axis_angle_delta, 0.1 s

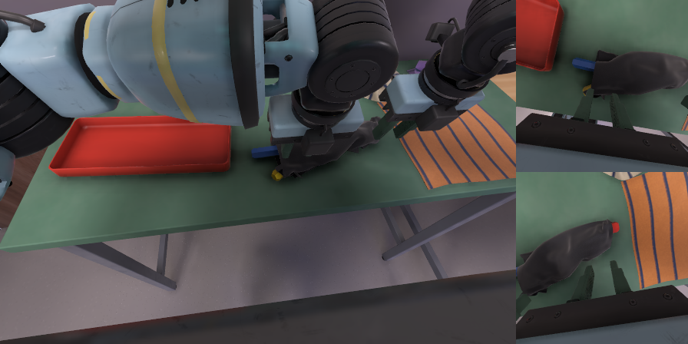R 478 -283 76, 24 0 -97, -2 -100 -1, 30. L 455 -106 79, 26 0 -97, -1 -100 -1, 30. Base. Head -7 56. Camera 213 -9 383, 55 -7 -83, -12 -99 0

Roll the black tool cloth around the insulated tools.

right position: -0.1 0.2 -0.1; rotation: -0.34 -0.26 0.90 1.7
left position: -0.1 -0.3 -0.2; rotation: 0.00 0.00 1.00 1.5
